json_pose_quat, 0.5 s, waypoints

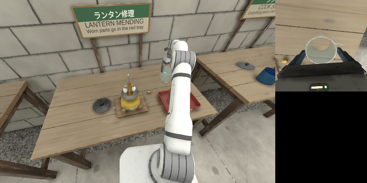R 748 -208 108, 0 0 -100, 31 -95 0, 110. Camera 2 141 676, 67 -7 -74, -11 -99 0
{"arm": {"position": [0.748, -0.208, 0.108], "rotation": [0.001, 0.987, 0.159, 0.000], "gripper": 0.110}}

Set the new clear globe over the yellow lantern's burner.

{"arm": {"position": [0.748, -0.208, 0.103], "rotation": [0.001, 0.987, 0.160, 0.001], "gripper": 0.070}}
